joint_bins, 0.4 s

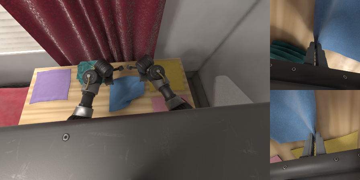R joints 16 -3 -23 88 -17 -94 -48, 511 -91 911, 19 -1 -98, 98 -4 19, 6. L joints 14 -3 -14 90 -35 -95 -38, 506 120 911, 19 1 -98, -98 -6 -19, 4. Torso joints 944. Base. Camera 109 -6 1616, 40 -4 -91, -9 -100 0

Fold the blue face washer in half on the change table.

130 156 90 164 135 139 157 16 126 153 97 164 131 143 152 0 128 128 128 128
